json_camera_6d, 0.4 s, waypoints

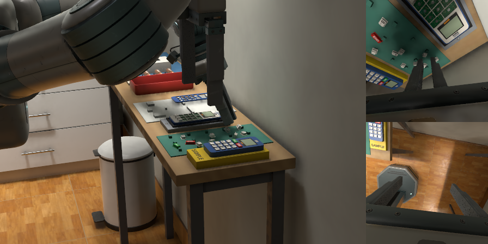R 31 -61 1056, 3 94 34, 30 31 -90, 128. L 118 -10 1550, 39 90 19, 32 -33 89, 20. Camera 555, -3 -94 -34
{"right": {"position": [0.031, -0.061, 1.056], "rotation": [0.954, -0.128, 0.271, 0.299, 0.315, -0.901], "gripper": 0.128}, "left": {"position": [0.118, -0.010, 1.550], "rotation": [-0.861, 0.284, 0.421, 0.324, -0.331, 0.886], "gripper": 0.020}}

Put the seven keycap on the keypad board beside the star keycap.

{"right": {"position": [0.032, -0.061, 1.056], "rotation": [0.955, -0.127, 0.269, 0.296, 0.316, -0.901], "gripper": 0.128}, "left": {"position": [0.151, 0.005, 1.534], "rotation": [-0.801, 0.587, -0.117, -0.352, -0.304, 0.885], "gripper": 0.020}}
